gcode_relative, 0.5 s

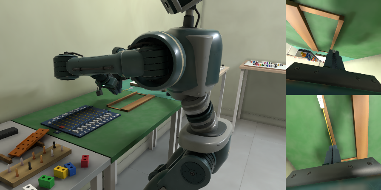R 454 -172 63, 0 -1 -100, -100 2 0, 1. L 455 -137 64, 0 -71 -70, 100 0 -1, 9. Base. Camera -275 868 446, 46 -83 -30, -87 -49 4

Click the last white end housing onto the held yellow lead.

T1 G91 G1 X0.8 Y-5.4 Z-0.7 A-0.5 B0.1 C-0.1 S0.4
T2 G91 G1 X1.1 Y5.4 Z-0.9 A0.8 B-0.1 C0.1 S0.4
